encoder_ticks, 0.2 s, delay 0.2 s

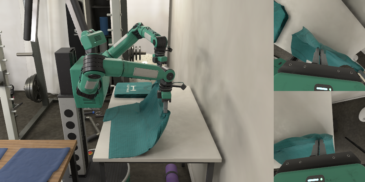R joints -22 130 20 104 -55 74 -156, 529 -419 1037, 1 1 -100, 0 -100 -1, 3. L joints 131 8 -106 86 131 -86 99, 514 -60 1128, -1 1 -100, 48 -88 -1, 4. Torso joints 536. Base. Camera 422 -1610 1657, -4 92 -39, 100 3 -2
1794,3532,2272,3230,1422,2893,273,3,3536,2137,846,3027,3539,1068,3178,4,536,0,0,2048

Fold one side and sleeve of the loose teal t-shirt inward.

1718,3532,2333,3172,1408,2898,266,1,3498,2114,827,2933,3513,1051,3066,1,536,0,0,2048
